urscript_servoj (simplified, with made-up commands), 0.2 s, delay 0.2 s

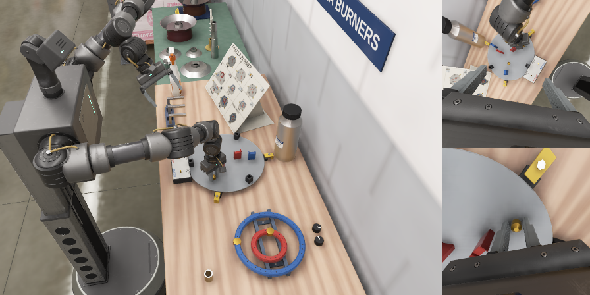R joints 88 -7 -126 61 -57 15 40, 576 -25 935, 0 0 -100, -84 -54 0, 26. L joints 127 23 -80 138 -81 10 -47, 419 89 1328, 45 -22 -87, -88 -25 -40, 110. Torso joints 878. Base. Camera 459 -1024 2138, 11 70 -71, 99 -16 -1
right: servoj([1.5353, -0.1280, -2.1987, 1.0573, -0.9978, 0.2607, 0.7018])
right: rq_move(195)
left: servoj([2.2193, 0.3957, -1.4016, 2.4007, -1.4125, 0.1794, -0.8230])
left: rq_move(0)
set_torso([0.878])
set_base([0.000, 0.000, 0.0000])

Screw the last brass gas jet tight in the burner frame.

right: servoj([1.5447, -0.1354, -2.2222, 1.0625, -0.9792, 0.2756, -0.2005])
left: servoj([2.2204, 0.3962, -1.4009, 2.4002, -1.4124, 0.1809, -0.8234])
set_base([0.000, 0.000, 0.0001])
